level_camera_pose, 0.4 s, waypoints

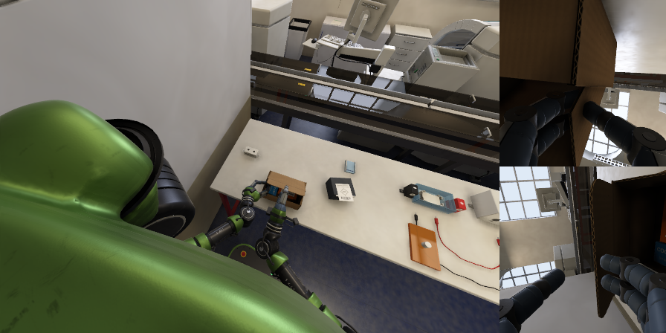R 155 688 288, 37 22 90, -8 97 -21, 36, tips 0 -27 145, 12 26 147, -12 26 147. L 89 825 393, 69 32 65, -69 1 73, 0, tips 0 8 144, 12 -8 146, -12 -7 145. Base. Camera 931, 0 85 52, 100 0 0
R539672322537522590492597479036t500500500i500500500m500500500 L522706348569532565431501573000t500500500i500500500m500500500 B500500500

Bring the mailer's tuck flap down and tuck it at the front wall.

R540675324536523591491597479029t500503501i500495500m500495500 L522707349569533564432500573000t500492497i500521487m500506497
